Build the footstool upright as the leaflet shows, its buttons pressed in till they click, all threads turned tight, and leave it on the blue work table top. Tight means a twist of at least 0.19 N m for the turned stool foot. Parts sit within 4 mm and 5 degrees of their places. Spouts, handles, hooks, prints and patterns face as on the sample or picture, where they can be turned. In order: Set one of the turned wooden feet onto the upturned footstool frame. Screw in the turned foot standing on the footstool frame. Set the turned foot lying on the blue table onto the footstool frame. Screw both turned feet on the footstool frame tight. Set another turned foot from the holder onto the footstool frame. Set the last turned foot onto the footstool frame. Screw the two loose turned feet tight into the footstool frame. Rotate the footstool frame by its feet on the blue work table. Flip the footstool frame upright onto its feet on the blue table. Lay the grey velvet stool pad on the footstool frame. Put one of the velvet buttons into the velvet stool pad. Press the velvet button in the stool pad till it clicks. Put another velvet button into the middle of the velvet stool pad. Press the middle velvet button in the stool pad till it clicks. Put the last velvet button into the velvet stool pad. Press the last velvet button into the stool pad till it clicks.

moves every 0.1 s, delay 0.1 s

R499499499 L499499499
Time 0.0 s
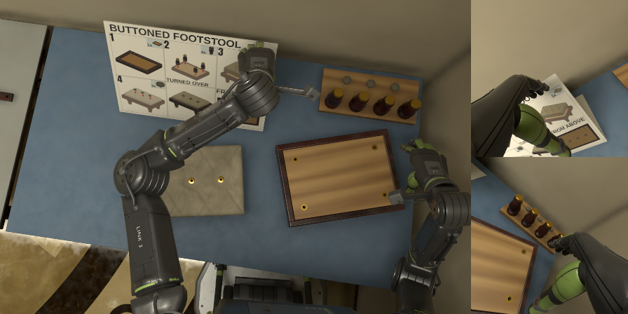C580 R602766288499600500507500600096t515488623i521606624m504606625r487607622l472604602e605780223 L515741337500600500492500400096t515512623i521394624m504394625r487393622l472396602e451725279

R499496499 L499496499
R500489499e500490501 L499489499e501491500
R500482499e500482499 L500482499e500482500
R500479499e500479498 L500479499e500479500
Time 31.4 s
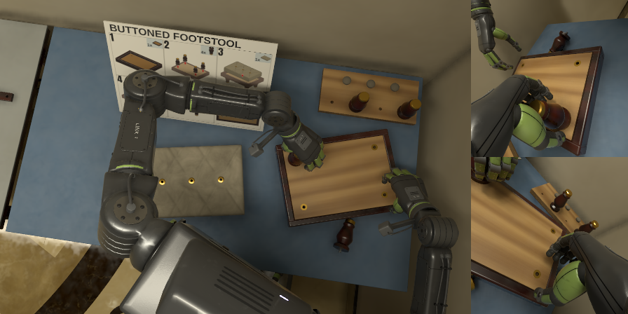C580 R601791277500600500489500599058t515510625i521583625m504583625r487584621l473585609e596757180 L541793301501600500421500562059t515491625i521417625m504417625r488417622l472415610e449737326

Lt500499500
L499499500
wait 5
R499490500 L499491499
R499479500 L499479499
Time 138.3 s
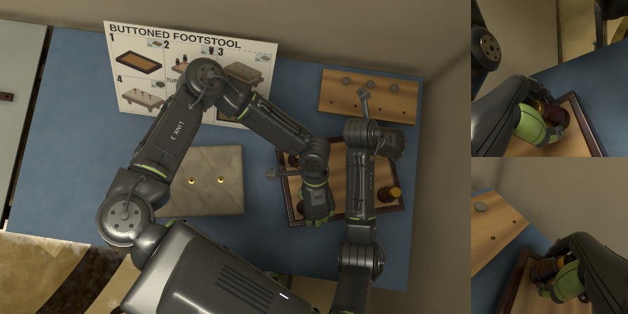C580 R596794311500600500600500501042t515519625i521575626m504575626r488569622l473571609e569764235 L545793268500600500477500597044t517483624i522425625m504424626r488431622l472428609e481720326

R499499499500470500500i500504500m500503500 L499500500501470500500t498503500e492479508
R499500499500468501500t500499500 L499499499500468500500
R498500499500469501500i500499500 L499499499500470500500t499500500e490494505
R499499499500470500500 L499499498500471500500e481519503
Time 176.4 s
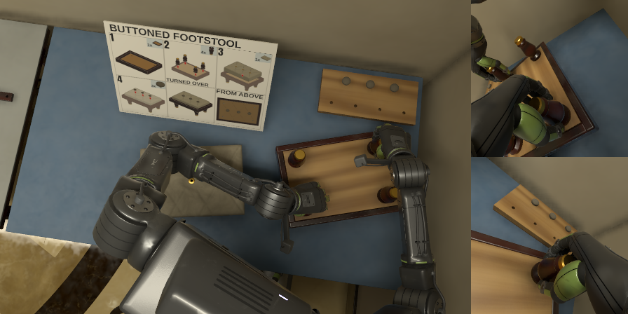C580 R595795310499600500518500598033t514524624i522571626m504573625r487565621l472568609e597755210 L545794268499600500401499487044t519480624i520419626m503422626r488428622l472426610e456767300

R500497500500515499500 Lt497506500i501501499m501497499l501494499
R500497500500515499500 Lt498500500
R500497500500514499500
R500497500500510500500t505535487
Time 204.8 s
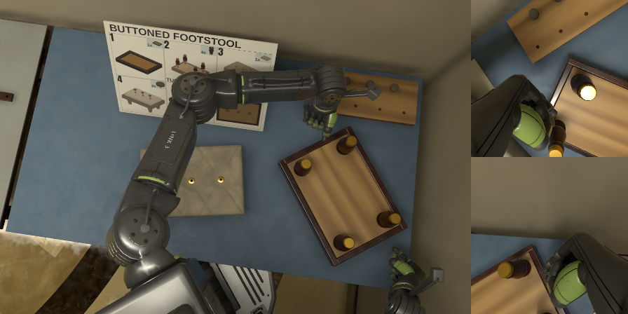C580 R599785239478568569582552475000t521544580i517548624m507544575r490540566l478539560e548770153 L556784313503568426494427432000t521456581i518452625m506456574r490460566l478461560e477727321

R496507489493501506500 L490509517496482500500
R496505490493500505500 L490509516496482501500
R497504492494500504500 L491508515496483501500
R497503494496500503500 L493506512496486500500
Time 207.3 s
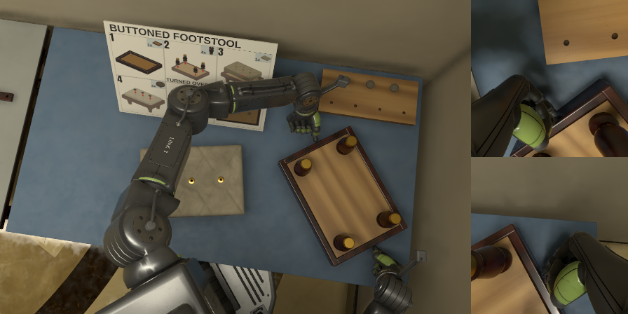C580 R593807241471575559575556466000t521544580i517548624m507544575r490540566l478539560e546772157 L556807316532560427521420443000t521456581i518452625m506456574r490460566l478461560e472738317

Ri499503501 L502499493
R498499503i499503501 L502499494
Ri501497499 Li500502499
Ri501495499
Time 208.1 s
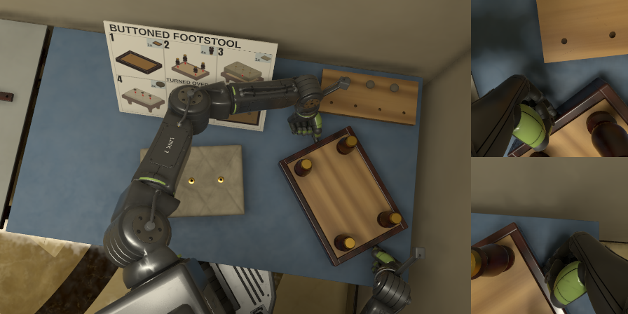C580 R593807242472576559575556465000t521544580i517552626m507544575r490540566l478539560e545772158 L556807316533561428521421443000t521456581i517450625m506456574r490460566l478461560e473737317

R493500511501499500500i502490497 L506500485499501500500i500502500
R492500512i502490497 L507501484i501505499
R491501513i501492497 L507502483i501505499
R491501514i501490497 L507502482i501508498
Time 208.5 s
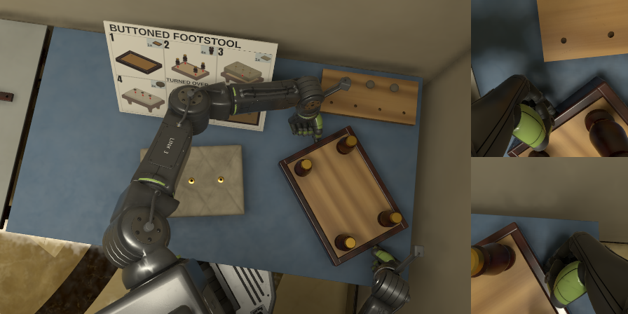C580 R593806242473576558576554464000t521544580i516554626m507544575r490540566l478539560e546771159 L557806315533562429522422442000t521456581i516447626m506456574r490460566l478461560e473737317

R490501514 L508502481i501508497
Ri502487496 Li501509497
Ri502487496 Li502512496
Ri503484494 Li502514495
Ri503483494
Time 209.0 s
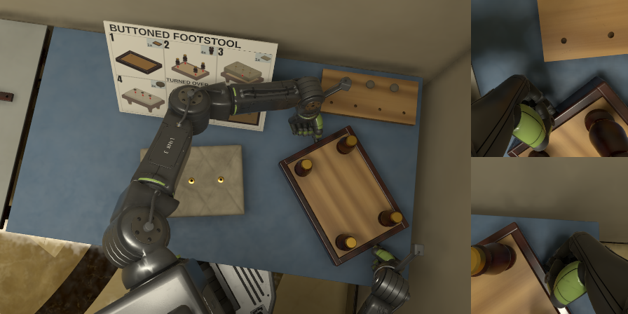C580 R593806243473577558576554463000t521544580i516555627m507544575r490540566l478539560e546771160 L557806315533563429523422441000t521456581i516447626m506456574r490460566l478461560e473737317

R489501513i503481493 L508501481i502511496
R489495514i504480493 L508495480i502511496
R488489515i504479492 L509488479
R490483515506498502500i504477491 L510482480496502497500
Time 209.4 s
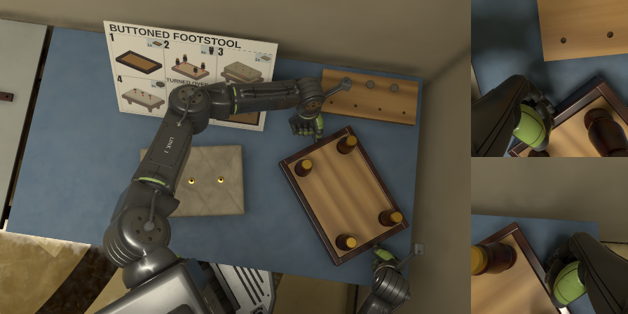C580 R593805243473577558575554463000t521544580i515558627m507544575r490540566l478539560e546771160 L557805315533563429523422441000t521456581i516443627m506456574r490460566l478461560e473737318

R492476514511498503500i505474491 L511478482495502495500i503519494
R496471513514498503500i506468489 L515473483495502494500i504526493
R500470513516498503500i506466488 L520469484494502493500i505532491
R503472515517498504500i506467489 L525469484493503492500i506535490
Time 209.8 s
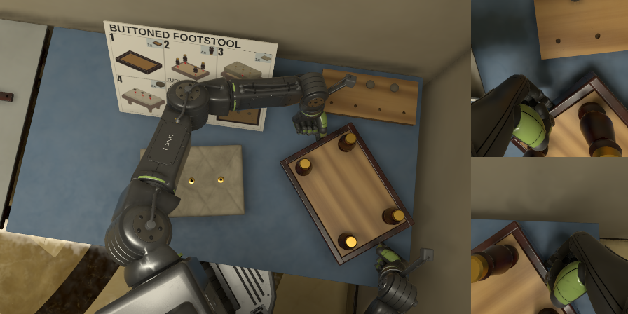C580 R594797244472570565574560468000t521544580i515562628m507544575r490540566l478539560e546771160 L559798315534560428520420443000t521456581i514430629m506456574r490460566l478461560e472735319

R505474517517498504500 L529472483493504492500i506537490
R506474518515498503500i506468488 L532473482493504492500i507539489
R505474519514497502500 L532473481493504492500
R504474519511497500500i506469488 L532473480495504492500i507541489
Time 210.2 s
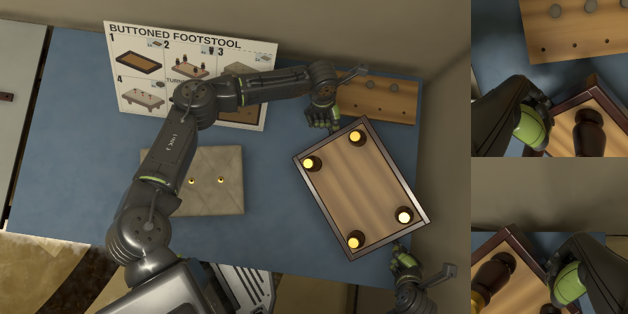C580 R601788245471558576571566477000t521544580i515561628m507544575r490540566l478539560e548770159 L567788317536556425514417445000t521456581i513427629m506456574r490460566l478461560e477733319

R502475518508498499500i506466487 L530473479496504492500i507540489
R499476517507497498500 L525475478496503492500i507542488
R494479517507496497500 L519479478497503493500i507541489
R490484517506496497500i506465487 L514483477497503492500i507542488
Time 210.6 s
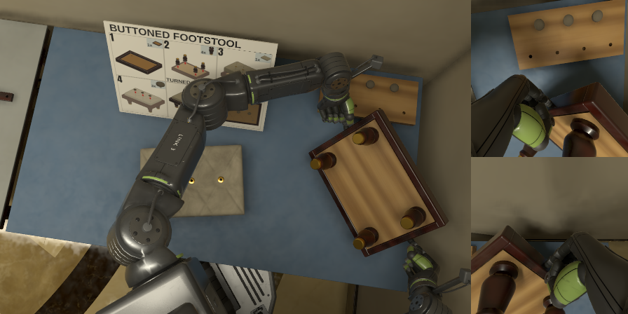C580 R607780246474555580573565480000t521544580i515563628m507544575r490540566l478539560e551768160 L574780318538554425509418444000t521456581i514428629m506456574r490460566l478461560e482730318

R488488517507496497500i506465487 L511486477497503491500
R487490517507496496500 L510490477497503491500i507543487
R486491517507496496500i506467487 L510490477497503491500i507543488
R486491517507495497500 L510489476497503491500i507544487
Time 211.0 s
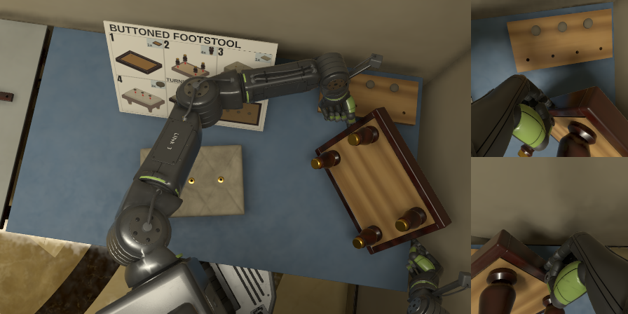C580 R608777245478554581578560481000t521544580i516556627m507544575r490540566l478539560e551769159 L574778318542554427503419441000t521456581i514428629m506456574r490460566l478461560e479730319

R487491517506495498500i505472488 L511488476
R487489517i505472488 L511487476496504494500i508545486
R487489517505496500500i505472488 L511487476i507544487
R488488517i505471487 L510487476i508546486
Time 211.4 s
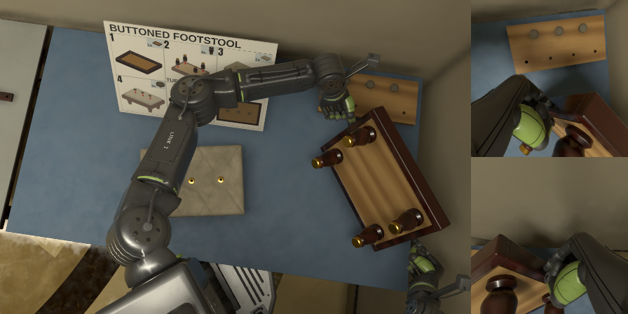C580 R607775245480553582580557483000t521544580i516554626m507544575r490540566l478539560e550769158 L574775319544554428499420439000t521456581i514428629m506456574r490460566l478461560e476730320

R488489516i505471487 L510487476i508545486
Ri505472487 Li508546485
L511491477i508546486
R487494517i505473487 L510493476495503496500i508547485
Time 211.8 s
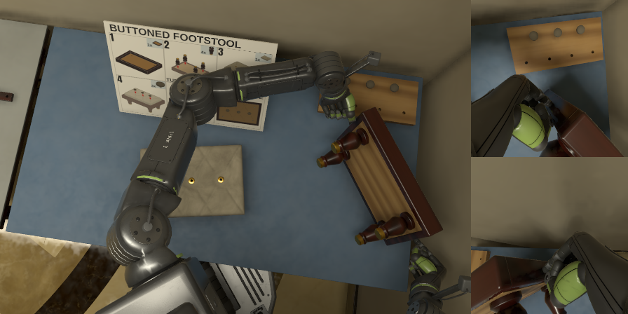C580 R608773245480553582580557483000t521544580i517549625m507544575r490540566l478539560e550769158 L574774319545554428499421439000t520456581i514428629m506456574r490460566l478461560e476729320

hold
Ri505476487 Lt501500500i508548484
Ri505476487 Li508547485
L510492475i509549483
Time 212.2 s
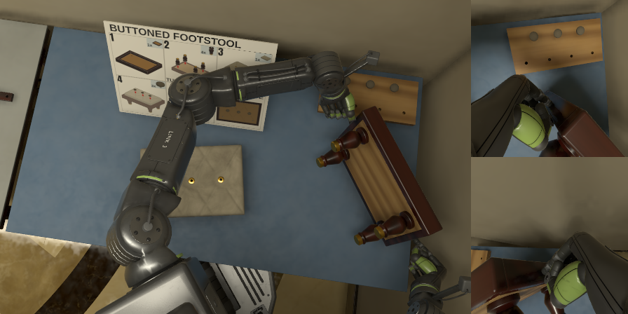C580 R608773245480553582580557483000t521544580i517547624m507544575r490540566l478539560e550769158 L574773319545553429498421439000t521456580i514427629m506456574r490460566l478461560e475729321

R488495516i505476487 L510489476i508548484
R488495515 L510486477i509549483
Ri505477488 L510484477
R488495515 L509484477
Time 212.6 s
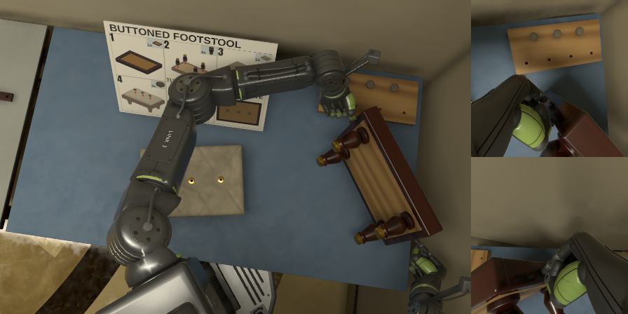C580 R608773245479553583580558483000t521544580i517547624m507544575r490540566l478539560e550769158 L574772319545553429498421439000t521456580i514428629m506456574r490460566l478461560e475729321

R489495515
L509491478i509549482
Ri504478488
Lt501500500
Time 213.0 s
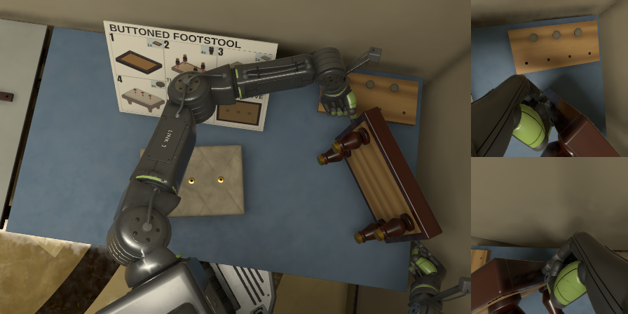C580 R608773245479553582580558484000t521544580i517547624m507544575r490540566l478539560e550769158 L574770319545553428498420440000t521456580i514429629m506456574r490460566l478461560e475728321

hold
hold
Ri505472487
Ri505471487 Lt499500500
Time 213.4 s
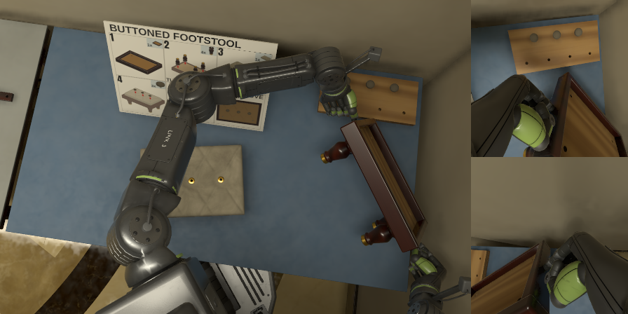C580 R608774245479553582580557483000t521544580i516557627m507544575r490540566l478539560e550769158 L574769319545553428498420440000t522456580i515440628m506456574r490460566l478461560e475728321

R488493516i506469486 Li507537483
Ri506468485 Li507536483
Ri506467485
Ri506466484
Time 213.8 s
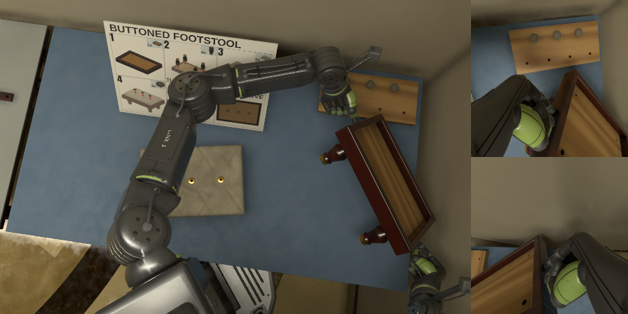C580 R608774244480553582580557482000t521544580i516558627m507544575r490540566l478539560e550769158 L574769320545553428498420440000t521456580i516444627m506456574r490460566l478461560e475728321

Ri507464483
hold
hold
hold
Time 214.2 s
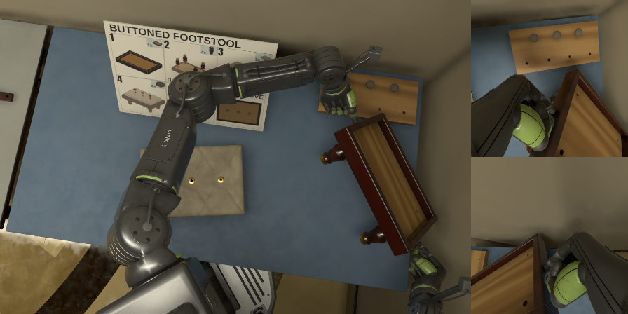C580 R608774244480553582580557482000t521544580i516556627m507544575r490540566l478539560e550769158 L574769320546553428498420440000t521456580i516445627m506456574r490460566l478461560e475728321

Ri506467484
Ri506467484
hold
hold
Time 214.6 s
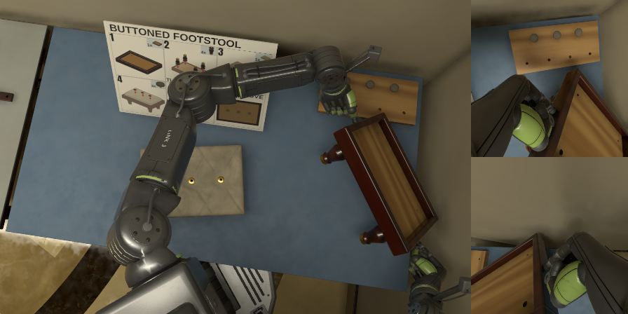C580 R608774244480553582580557482000t521544580i516556627m507544575r490540566l478539560e550769158 L574769320546553428498420440000t521456580i516445627m506456574r490460566l478461560e475728321

hold
hold
hold
hold
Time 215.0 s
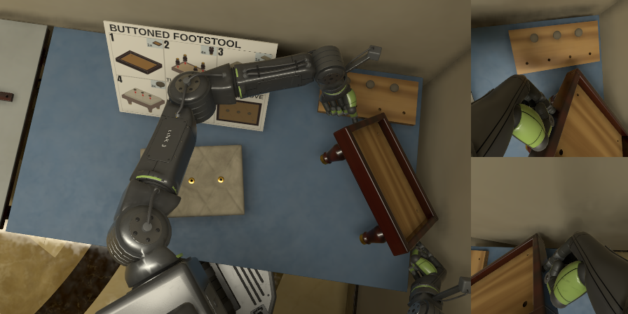C580 R608774244480553582580557482000t521544580i516556627m507544575r490540566l478539560e550769158 L574769320546553428498420440000t521456580i516445627m506456574r490460566l478461560e475728321

hold
hold
L509495475
R486494515 L507499475
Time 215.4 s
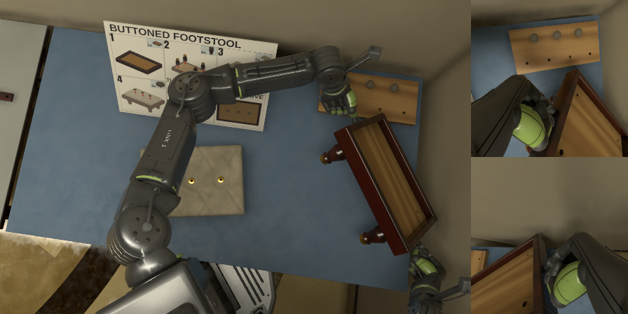C580 R608774244480553582580557482000t521544580i516556627m507544575r490540566l478539560e550769158 L574769320546553428498420440000t521456580i516445627m506456574r490460566l478461560e475728321

R484495514505496500500 L505504475
R483497513 L504507475
R483497512505496499500 L503507475497504496500
R481497511 L501506474
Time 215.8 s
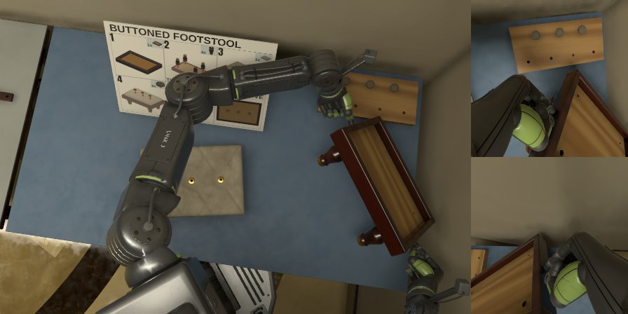C580 R606775243480553582580557483000t521544580i516555627m507544575r490540566l478539560e549770157 L572773319545552428498420440000t521456580i516445627m506456574r490460566l478461560e473729321

R479497511505495499500i506467483 L499503474497503496500
R476498510i506467483 L497500473497503495500
R473499509505496499500i506467482 L494498471498504495500i507533483
R472500508505496499500 L492499471498504495500i507533483
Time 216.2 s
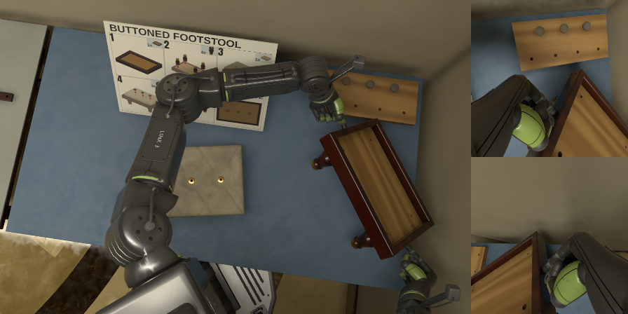C580 R602775241481553583582555484000t521544580i517551625m507544575r490540566l478539560e546772154 L568776317547552429496421439000t521456580i516447626m506456574r490460566l478461560e468731322

R471500508505496498500 L491500471497504495500
R471501508505496498500 L492500471497503495500i507532482
R471503508505496499500 L492500471498503495500i506530484
R472504507505496499500 L492501470498504495500
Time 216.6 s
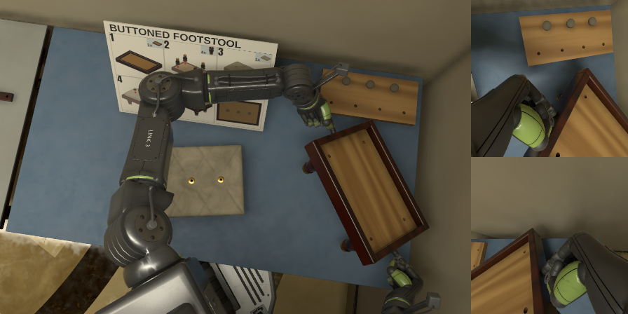C580 R595777238483552584584552485000t521544580i517546624m507544575r490540566l478539560e539775148 L560778315549552430493422438000t521456580i517451625m506456574r490460566l478461560e459731323

R472505507505496499500 L492502470498504495500i506529483
R474505508505496499500i505475485 L493503471
R475505508504496499500i505476486 L494504472497503496500i506528484
R477505509 L496503473497503496500
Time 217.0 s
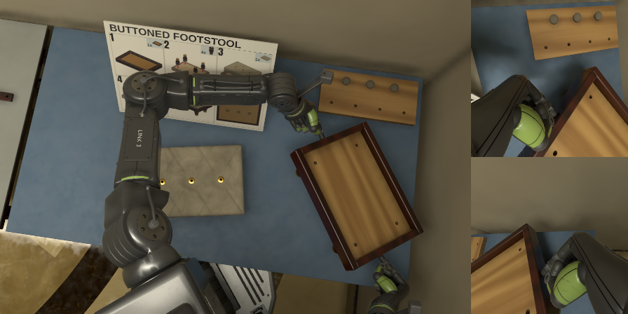C580 R589781234484551585585550486000t521544580i518543623m507544575r490540566l478539560e531777143 L554781312550551430490423437000t521456580i517451625m506456574r490460566l478461560e451731323

R478505509504497500500i505477486 L497503474
R480505510i504480488 L499502475497504497500
R482504510i504481489 L500502475
R485503511 L502502476
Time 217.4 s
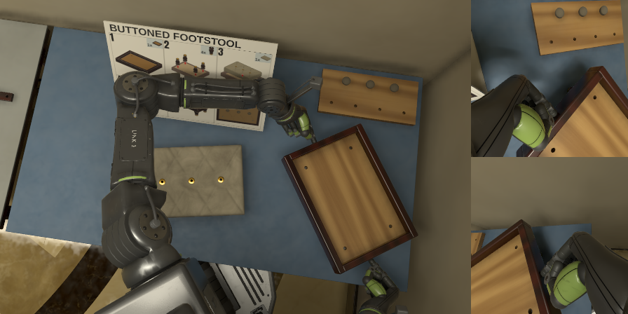C580 R584785232484550585586549487000t521543581i518541622m507544575r490540566l478539560e525778139 L549784310550550430488424437000t521456580i517451625m506456574r490460566l478461560e446730322

R487503512i503484490 L504502478
R489502513i503485491 L506500479i506529483
R490499513
Ri503485490
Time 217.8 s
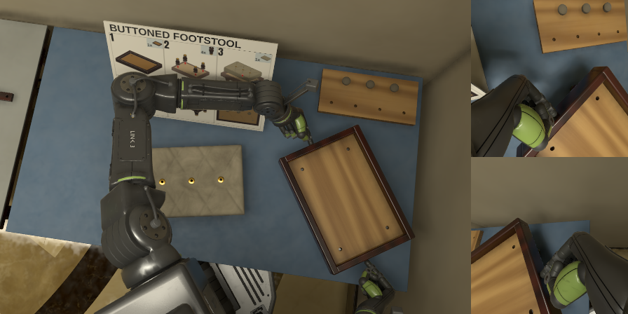C580 R583787232484550585586549488000t521543581i519539621m507544575r490540566l478539560e523778137 L548786310550550430488424437000t521456580i517452625m506456574r490460566l478461560e444731322

Ri503486491
Ri503487492 L507496479
R493496506i502489493 L504496486
R496496499i502490494 L501496493
R501496493i502491495 L499495501498502498500
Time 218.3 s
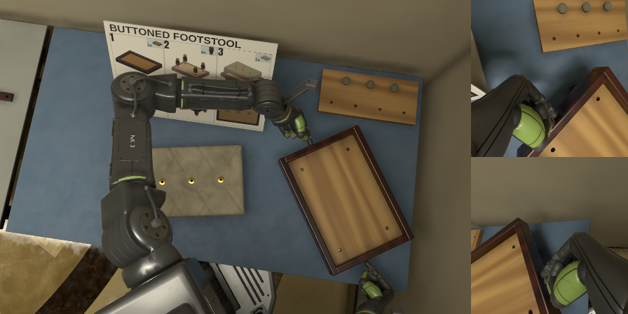C580 R583787231483549585586550489000t521544580i519538621m507544575r490540566l478539560e523778136 L548786310550549429487423438000t521456580i518458622m506456574r490460566l478461560e444730322

R503497489i501493496 L496496507i504517489
R504499489i500501501 L495498508i501505497
Ri499507504 L498499504i498490506
R501499498i498508504 Li498487506
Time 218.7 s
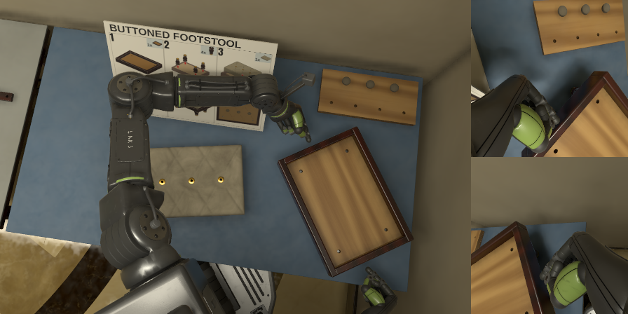C580 R584786228482548586586550490000t521543581i519536619m507544575r490540566l478539560e524777133 L546785312550547427485422439000t520458581i520467618m506456574r490460566l478461560e443730322

Ri499507503 Li498488505
Ri499506502 L499498499i499495502
Li499498501
R499499498
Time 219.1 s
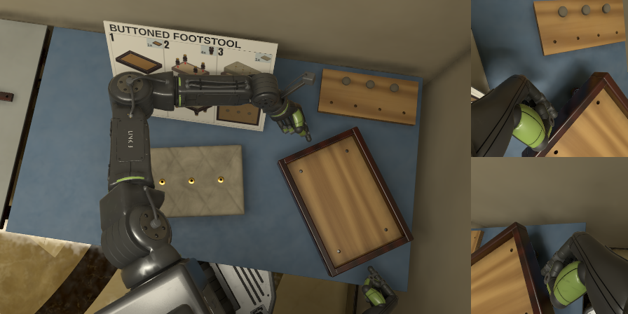C580 R584786228482548586586550490000t521543581i518545623m507544575r490540566l478539560e524777133 L546785312550547427485422439000t521456580i518454624m506456574r490460566l478461560e443730322

Ri500502501 L499498499i500498501
hold
hold
Ri499501500
hold
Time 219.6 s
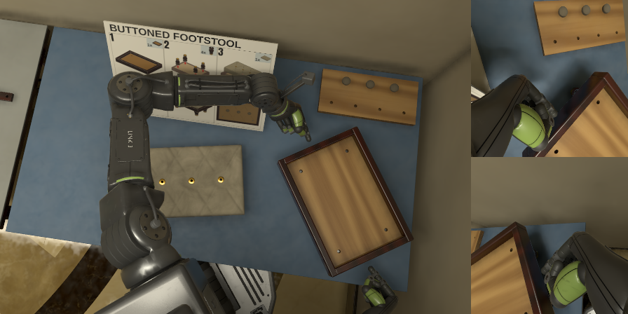C580 R584786227482548586586550490000t521544580i518547624m507544575r490540566l478539560e524777133 L546785312550547427485422439000t521456580i518452625m506456574r490460566l478461560e443730322

R500494498 L499497499
R501482496 L499492500
R500470494500497501500i500499500 L499485501
R497460490502492503500i500500501 L499481501
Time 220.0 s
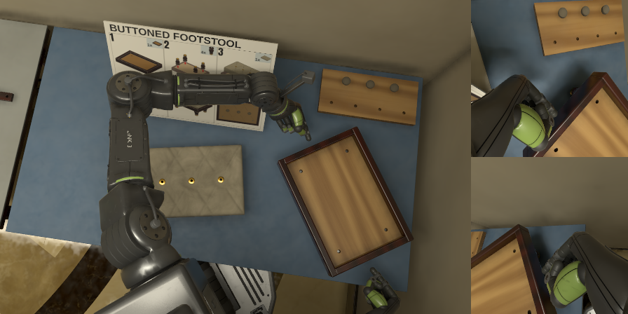C580 R584781227481548586586550491000t521544580i517548624m507544575r490540566l478539560e525776133 L546783313550547427485422439000t521456580i518452625m506456574r490460566l478461560e443729322

R493456486503488506500 L497477499500500501500
R491458485504486507500 L494474497499501503500
R490460485504484508500 L490473496498502506500
R490461486505483508500 L488474494496503507500
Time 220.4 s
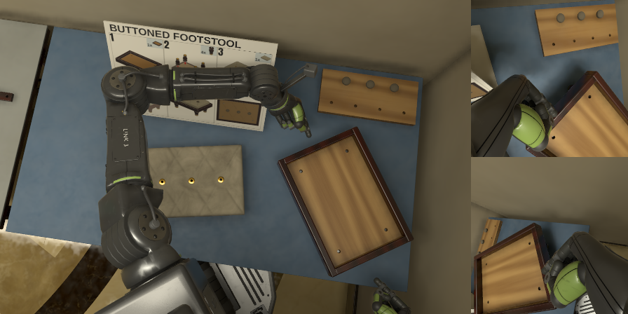C580 R581764221463542583582557508000t521544580i517547624m507544575r490540566l478539560e536772129 L544774313548548427487421440000t521456580i518452625m506456574r490460566l478461560e441726323

R490461486505483508500 L487474494496504508500
R490462486505484508500 L486474493496504508500
R490462486505484508500 L486475492496504509500
R489461486505483508500 L486476492496503509500
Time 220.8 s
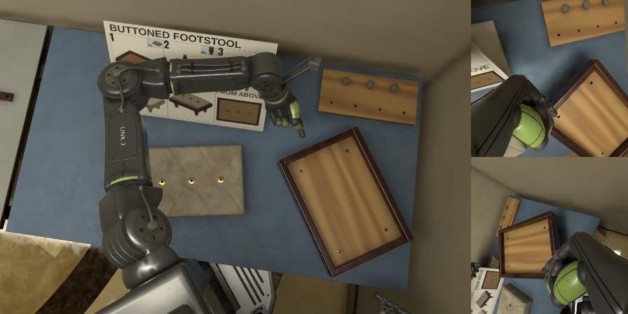C580 R575747216440530574570565531000t521544580i517547624m507544575r490540566l478539560e547766127 L538763310538549422494417445000t521456580i518452625m506456574r490460566l478461560e441721325

R489462487504483508500e525482500 L487479493497503508500
R489463487504484508500e525477494 L489482495497503506500
R490468489504486507500e520479492 L491485496497502505500
R493475491503489506500e516482492 L493488496498502504500
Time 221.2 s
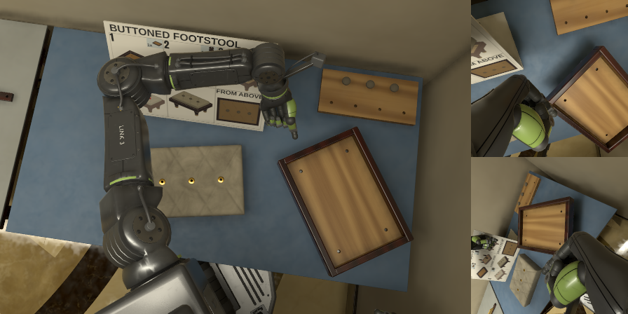C580 R570731210421519559553569550000t521544580i517547624m507544575r490540566l478539560e557758126 L533755308530549418501414449000t521456580i518452625m506456574r490460566l478461560e442719326

R495484494502493504500e510486493 L495491497
R497492497e504493495 L498496498500501501500
hold
hold
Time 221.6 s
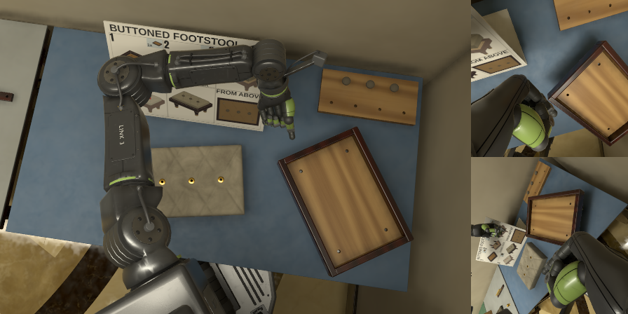C580 R568725208416514552545570555000t521544580i517547624m507544575r490540566l478539560e562752123 L531752307527549417503413450000t521456580i518452625m506456574r490460566l478461560e443718326

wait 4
L500500499
hold
hold
hold
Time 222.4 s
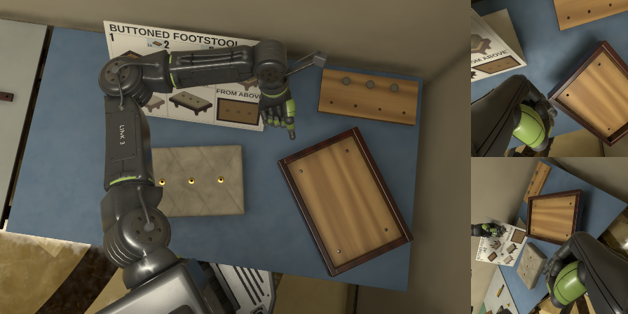C580 R568725208416514552545570555000t521544580i517547624m507544575r490540566l478539560e562752123 L532753307527549417503413450000t521456580i518452625m506456574r490460566l478461560e443718326

Lt502499501i499496501
Lt513487507i498472504m499499514r500500505
Lt526472508i500438498m498475543r499494529l500502511
Lt531460503i505417479m497424547r495456553l493482538
Lt525457491i507430469m499394512r490411537l482439539
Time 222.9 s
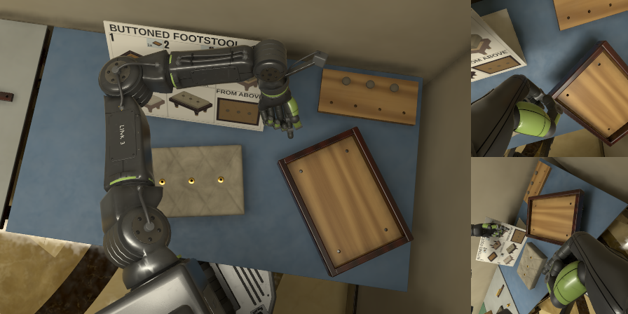C580 R568725208416514552545570555000t521544580i517547624m507544575r490540566l478539560e562752123 L532753307527549417503413450000t539439590i516412628m505448605r491460585l478463566e443718326

Lt509464484i509463476m500414485r492403502l482419514
Lt503479484i506488489r499435478l486437491
Lt497490492i504496495m501490490r502475482l497473486
Lt497497497i502497496m500497496r501493493l501492493
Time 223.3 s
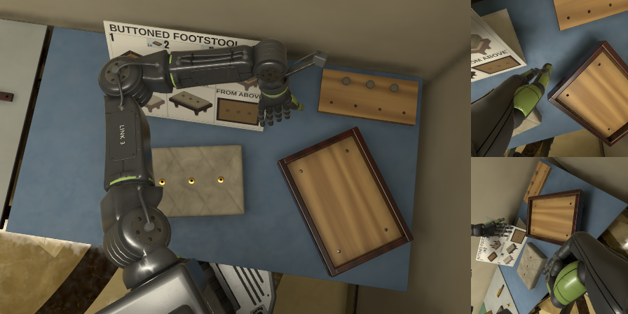C580 R568725208416514552545570555000t521544580i517547624m507544575r490540566l478539560e562752123 L532753307527549417503413450029t558398574i526360601m504348604r481359602l459384592e443718326

Rt501502501i499505502 Lt498499501m500500499l502494495
Rt512512506i497530505m499501514r500500505l500500501 Lm500501500
Rt525527508i500562498m497525543r499506530l499500514
Rt531539503i505581478m497576546r495545553l493517538 Lm500496495l500499499
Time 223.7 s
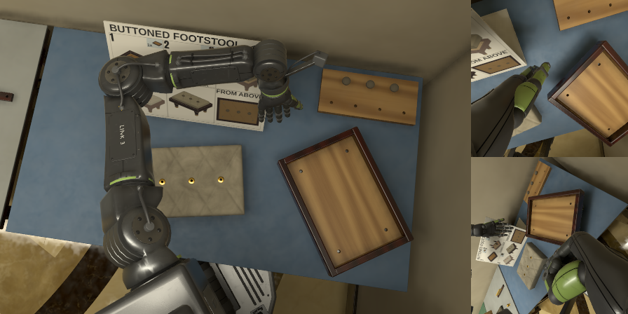C580 R568725208416514552545570555000t527550585i515564628m506543583r490539569l478539560e562752123 L532753307527549417503413450027t556396574i527356597m504351608r482356598l460377585e443718326

Rt525543492i508570466m499606512r493589537l483559539 Lt501500500l500501500
Rt514536483i510541471m501585485r494595504l479581512
Rt502522485i507515486m501541477r498561481l487566488
Rt495511492i504503496m500511490l496531482 Lm500501500l500499499
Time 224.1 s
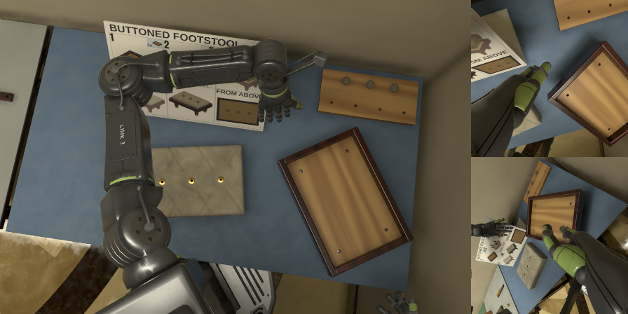C580 R568725208416514552545570555032t561598578i524643598m504648608r483630611l459605600e562752123 L532753307527549417503413450029t557397574i527356597m504349606r482355598l461378586e443718326

Rt496504497r500506493l502509491 Lt498499500
Rt498501500r499505494 Lt499500500m500501500 B499500502
Rt499500501 Lt501500500m500495493 B496499511
R499500499 Lt501500500 B492498524
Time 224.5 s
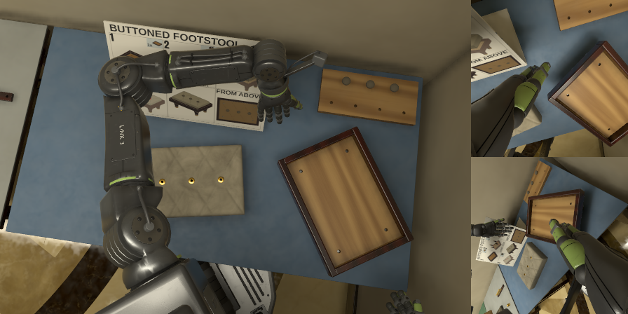C580 R568725208415514552545570556029t555604573i527643597m504653602r483643599l460622585e562752123 L531753307527549417503413450026t556396574i527356597m504353610r482355598l460377585e443718326

Lt499500500 B488497537
B483496548
Lt499500500 B480495558
Lt499499500 B477494567
